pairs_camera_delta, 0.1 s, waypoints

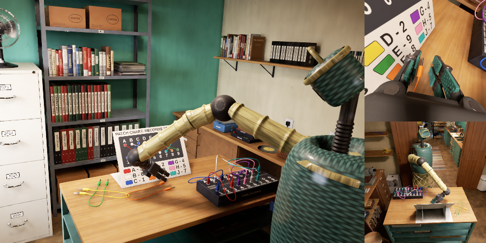R -104 287 1608, 50 50 71, 73 20 -65, 31. Camera 1575, 5 -96 -26

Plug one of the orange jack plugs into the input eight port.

position x=+0 y=+0 z=+0
